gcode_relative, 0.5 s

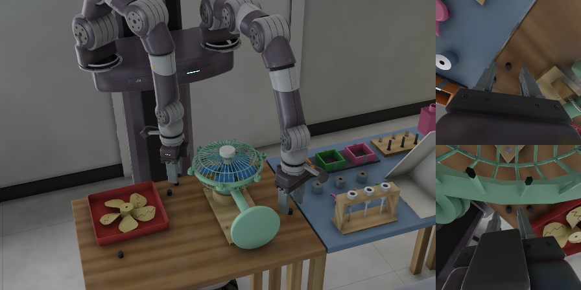R 287 -37 779, -1 0 -100, 87 -50 -1, 38. L 528 238 778, -1 0 -100, 44 -90 0, 52. Base. Camera 1607 -294 1792, -79 24 -56, 30 95 -3

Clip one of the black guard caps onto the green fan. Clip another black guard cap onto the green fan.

T1 G91 G1 X0.4 Y1.3 Z-18.8
T2 G91 G1 X-0.6 Y-0.2 Z-19.1 A0.0 B0.0 C0.0 S33.6
